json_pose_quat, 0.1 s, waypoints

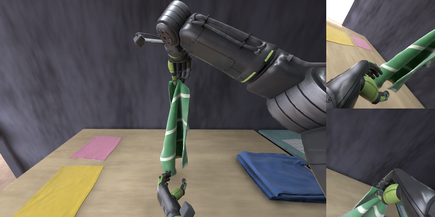R 582 -55 1357, 37 -10 -92, 89 -24 38, 0, tips 17 38 124, 22 52 126, 4 49 125, -13 47 122, -27 49 109. L 438 -53 981, 85 -48 -20, -49 -87 0, 50, tips 15 -15 124, 21 -79 126, 4 -79 125, -12 -80 121, -27 -80 109. Base. Head 0 20. Camera 115 -1 1405, 94 0 -34, 0 -100 0
{"right": {"position": [0.582, -0.055, 1.357], "rotation": [0.156, 0.778, 0.598, 0.117], "gripper": 0.000, "thumb": [0.017, 0.038, 0.124], "index": [0.022, 0.052, 0.126], "middle": [0.004, 0.049, 0.125], "ring": [-0.013, 0.047, 0.122], "little": [-0.027, 0.049, 0.109]}, "left": {"position": [0.438, -0.053, 0.981], "rotation": [0.160, 0.749, -0.198, 0.612], "gripper": 0.050, "thumb": [0.015, -0.015, 0.124], "index": [0.021, -0.079, 0.126], "middle": [0.004, -0.079, 0.125], "ring": [-0.012, -0.080, 0.121], "little": [-0.027, -0.080, 0.109]}, "base": [0.000, 0.000, 0.000], "head": [0.000, 0.350]}

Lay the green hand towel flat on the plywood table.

{"right": {"position": [0.582, -0.054, 1.356], "thumb": [0.020, 0.072, 0.108], "index": [0.019, 0.030, 0.116], "middle": [0.005, 0.040, 0.121], "ring": [-0.013, 0.048, 0.122], "little": [-0.027, 0.050, 0.109]}, "left": {"position": [0.453, -0.063, 0.981], "rotation": [0.184, 0.739, -0.221, 0.609], "gripper": 0.045, "thumb": [0.015, -0.020, 0.124], "index": [0.021, -0.076, 0.125], "middle": [0.004, -0.076, 0.125], "ring": [-0.013, -0.079, 0.121]}, "head": [0.000, 0.359]}
